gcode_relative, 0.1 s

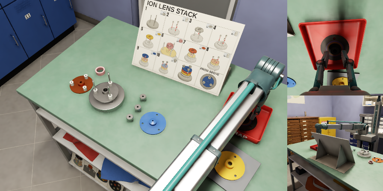R 924 -130 52, 0 0 -100, -1 -100 0, 38. Camera 273 -124 845, 50 36 -78, 55 -83 -3

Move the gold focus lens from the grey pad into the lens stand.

G91 G1 X-18.4 Y-1.9 Z6.9 A0.0 B0.0 C-0.8 S37.5
